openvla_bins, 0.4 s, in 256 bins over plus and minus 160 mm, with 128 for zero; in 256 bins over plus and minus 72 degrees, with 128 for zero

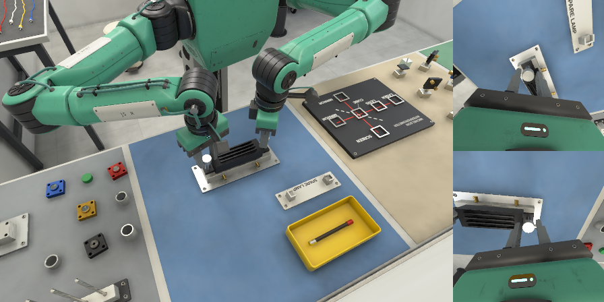R -50 19 650, 2 61 79, -78 50 -38, 32. L 101 -35 689, 2 61 79, -20 78 -60, 32. Base. Camera 606, -1 -62 -79

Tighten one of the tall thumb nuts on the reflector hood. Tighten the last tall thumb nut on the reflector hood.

128 127 129 127 76 61 73 128 128 128 126 76 61 73 128 128 128
